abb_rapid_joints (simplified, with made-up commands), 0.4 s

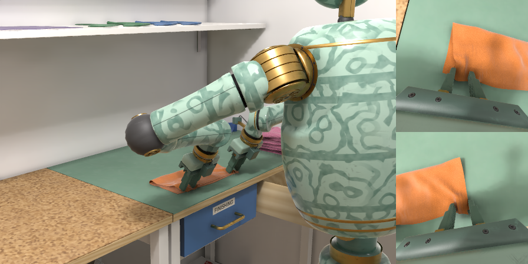R joints 71 21 -94 105 60 -95 112, 486 -33 819, 50 6 -87, 13 -99 1, 30. L joints 64 45 -89 121 56 -98 119, 455 180 818, 50 6 -87, 12 -99 0, 30. Torso joints 308. Base. Camera -598 1001 1312, 75 -61 -24, -63 -78 0
T_ROB_R: MoveAbsJ [70.5,21.3,-94.0,105.0,59.6,-95.0,112.1], v10, fine, tool0;
T_ROB_R: g_MoveTo 30.3;
T_ROB_L: MoveAbsJ [63.5,44.9,-89.0,121.4,56.1,-97.7,119.3], v10, fine, tool0;
T_ROB_L: g_MoveTo 30.1;
Set_torso [307.8];
Set_base [0.0,0.0,0.0];

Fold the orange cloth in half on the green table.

T_ROB_R: MoveAbsJ [71.4,21.7,-94.8,105.4,59.9,-94.4,112.4], v10, fine, tool0;
T_ROB_L: MoveAbsJ [63.5,45.5,-89.0,121.6,56.1,-97.4,118.9], v10, fine, tool0;
T_ROB_L: g_MoveTo 30.2;
Set_base [0.1,0.0,0.0];
